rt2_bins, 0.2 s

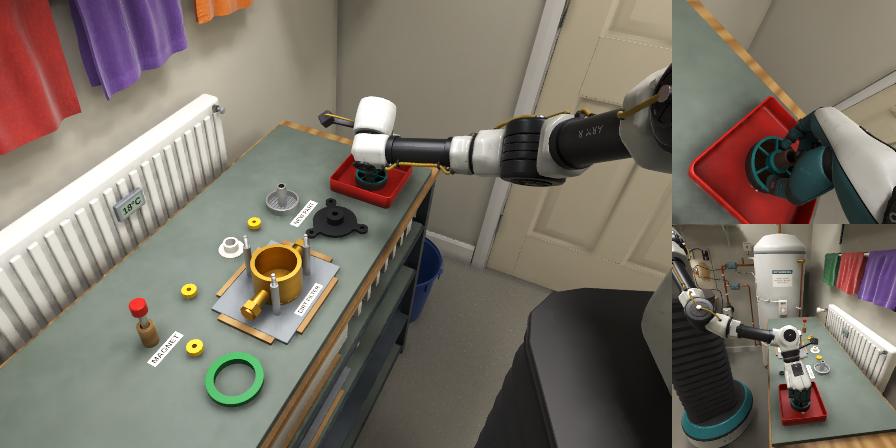R 300 -723 57, 0 0 -100, -19 -98 0, 23, tips 15 21 124, 15 74 125, 6 43 74, -10 40 66, -21 39 59. Base. Camera 336 233 756, 3 -74 -67, -100 -6 2

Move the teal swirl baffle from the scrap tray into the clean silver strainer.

0 128 128 128 128 128 128 213 128 130 128 128 126 128 128 128 128 128 128 128 128 128 128 128 128 128
